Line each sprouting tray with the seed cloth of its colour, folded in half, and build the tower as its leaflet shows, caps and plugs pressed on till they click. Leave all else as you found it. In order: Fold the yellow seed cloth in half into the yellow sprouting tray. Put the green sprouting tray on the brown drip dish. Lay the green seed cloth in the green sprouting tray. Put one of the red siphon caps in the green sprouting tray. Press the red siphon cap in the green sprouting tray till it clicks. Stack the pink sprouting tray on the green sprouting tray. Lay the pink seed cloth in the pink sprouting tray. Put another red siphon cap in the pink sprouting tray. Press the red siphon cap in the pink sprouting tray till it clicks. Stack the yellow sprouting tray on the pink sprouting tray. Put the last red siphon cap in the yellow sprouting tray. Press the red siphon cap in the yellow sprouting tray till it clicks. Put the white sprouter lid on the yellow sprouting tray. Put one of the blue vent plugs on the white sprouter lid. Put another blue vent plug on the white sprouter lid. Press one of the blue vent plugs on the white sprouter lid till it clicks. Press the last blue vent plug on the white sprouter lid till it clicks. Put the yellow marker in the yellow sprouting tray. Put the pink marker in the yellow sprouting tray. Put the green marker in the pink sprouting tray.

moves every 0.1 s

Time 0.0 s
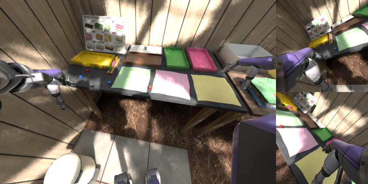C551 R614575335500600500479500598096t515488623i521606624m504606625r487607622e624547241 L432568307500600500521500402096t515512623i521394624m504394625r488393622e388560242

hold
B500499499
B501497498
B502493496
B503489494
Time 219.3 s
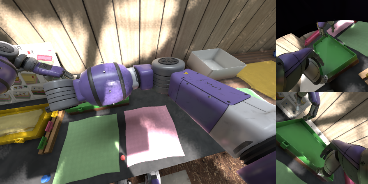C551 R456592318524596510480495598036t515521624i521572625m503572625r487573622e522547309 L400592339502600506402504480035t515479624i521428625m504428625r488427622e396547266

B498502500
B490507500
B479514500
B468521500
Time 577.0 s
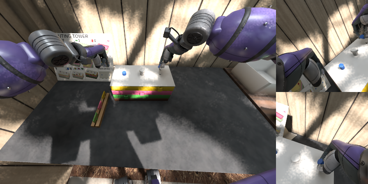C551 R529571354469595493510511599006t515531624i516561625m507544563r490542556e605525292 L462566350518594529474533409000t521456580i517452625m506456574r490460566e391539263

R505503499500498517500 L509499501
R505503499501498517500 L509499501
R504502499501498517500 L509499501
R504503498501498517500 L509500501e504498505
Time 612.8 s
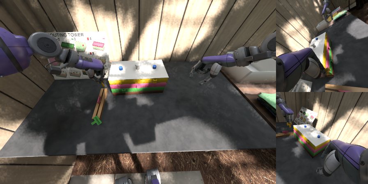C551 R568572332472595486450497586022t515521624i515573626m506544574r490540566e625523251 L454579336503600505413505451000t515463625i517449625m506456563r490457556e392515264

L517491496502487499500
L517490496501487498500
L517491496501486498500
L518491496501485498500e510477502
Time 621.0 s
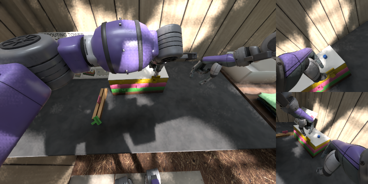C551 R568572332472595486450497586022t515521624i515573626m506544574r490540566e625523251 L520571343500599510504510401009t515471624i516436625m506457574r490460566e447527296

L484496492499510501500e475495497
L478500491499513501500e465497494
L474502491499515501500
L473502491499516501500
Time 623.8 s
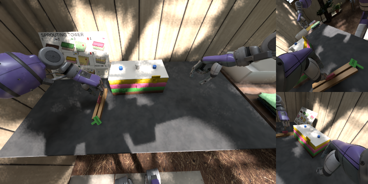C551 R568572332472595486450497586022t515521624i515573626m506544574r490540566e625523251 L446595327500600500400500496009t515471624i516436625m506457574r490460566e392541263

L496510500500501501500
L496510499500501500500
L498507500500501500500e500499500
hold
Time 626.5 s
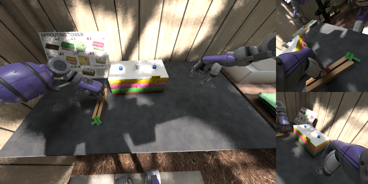C551 R568572332472595486450497586022t515521624i515573626m506544574r490540566e625523251 L445605327499600500400499498000t515462624i517447626m506457572r490460564e393544263

Lm500500497r500500497
Lt501491498m500500497
Lt501492498i502510497m500500497r500500497
hold
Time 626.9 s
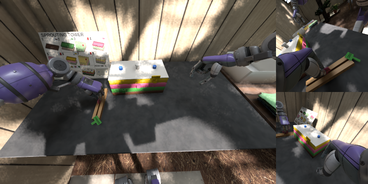C551 R568572332472595486450497586022t515521624i515573626m506544574r490540566e625523251 L445605327499600500400499498000t515460625i516446626m506456569r490460561e393544263

Lm500500497r500499497
hold
hold
L500494500m500499498r500499499
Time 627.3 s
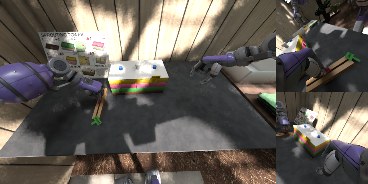C551 R568572332472595486450497586022t515521624i515573626m506544574r490540566e625523251 L445605327499600500400499498000t515461625i517447626m506456566r490459558e393544263

L500486500
L500479500
L500478500501500499500
L503481500502496498500
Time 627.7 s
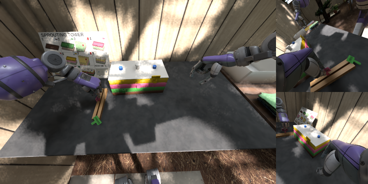C551 R568572332472595486450497586022t515521624i515573626m506544574r490540566e625523251 L445597327500600501400500498000t515461625i517447626m506455564r490458557e392541263

L506487499502491497500
L508489499503488497500e491494488
L508489499503488497500e491493488
L508489499503488497500
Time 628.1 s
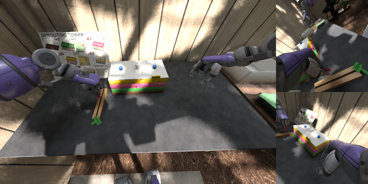C551 R568572332472595486450497586022t515521624i515573626m506544574r490540566e625523251 L448592327503600505402504482000t515461625i517447626m506455564r490458557e388539258

L508490499503489497500
L507490499504489497500
L508490499504488496500
L511492499503487496500
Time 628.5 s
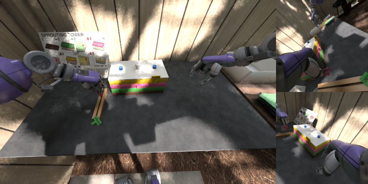C551 R568572332472595486450497586022t515521624i515573626m506544574r490540566e625523251 L451587326507599511407510465000t515461625i517447626m506455564r490458557e385537253

L514494500503487497500
L516495501504487497500
L517494501504487496500
L516494501504487496500t502491497
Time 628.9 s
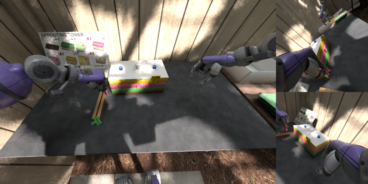C551 R567572332472595486450497586022t515521624i515573626m506544574r490540566e625523251 L457585327509598517415516450000t515461625i517447626m506455564r490458557e384537252

L515495501504487496500
L516495500504487496500e501500502
L517494500504487496500
L517494501504486496500
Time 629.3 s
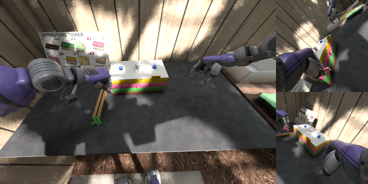C551 R568572332472595486450497586022t515521624i515573626m506544574r490540566e625523251 L465582327510596525429525435000t515461625i517447626m506455564r490458557e385537253

L516495501504486496500
L516494501504486497500
L517494501504486497500
L517497502504486496500
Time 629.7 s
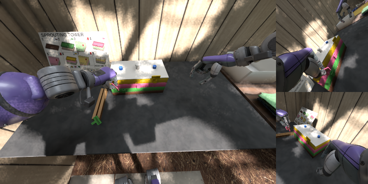C551 R568572332472595486450497586022t515521624i515573626m506544574r490540566e625523251 L472579328509594533445532423000t515461625i517447626m506455564r490458557e388544257

L519499503504486496500
L520500503504486496500
L520499503504486496500
L520500503504486497500e526518520
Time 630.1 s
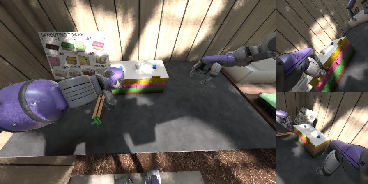C551 R568572332472595486450497586022t515521624i515573626m506544574r490540566e625523251 L479579329507592539462538416000t515461625i517447626m506455564r490458557e397553264

L520500503504486497500e529517521
L520500503504486496500e530518519
L519500502504486496500e532517518
L519499503504486497500
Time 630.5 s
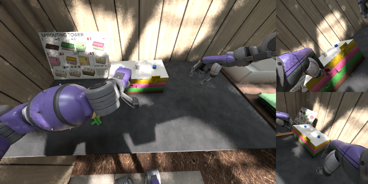C551 R567572332472595486450498586022t515521624i515573626m506544574r490540566e625523251 L488579331504589545482545412000t515461625i517447626m506455564r490458557e410561273

L520500503504487497500
L518502504504489497500
L515504506503491498500
L514506508502492499500
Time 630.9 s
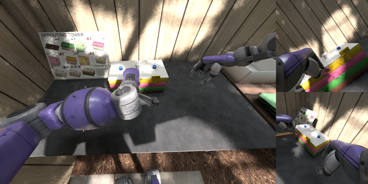C551 R567572332472595486450497586022t515521624i515573626m506544574r490540566e625523251 L496579333499586550501550414000t515461625i517447626m506455564r490458557e424566278

L513506508502493499500
L509505506
L504504504
L502504504
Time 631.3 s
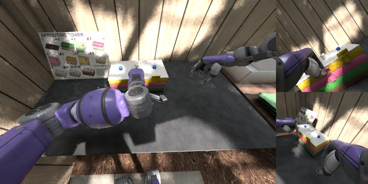C551 R567572332472595486450497586022t515521624i515573626m506544574r490540566e625523251 L500581336496585552508552415000t515461625i517447626m506455564r490458557e430568279

L502504503
hold
L501501501
hold
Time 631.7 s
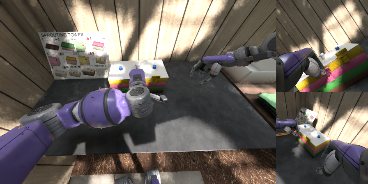C551 R568572332472595486450497586022t515521624i515573626m506544574r490540566e625523251 L501583337496585552508552415000t515461625i517447626m506455564r490458557e431569279

hold
L500500500500500499500
L500500500500498499500e501498501
L499501501500497498500
L500501501500496498500
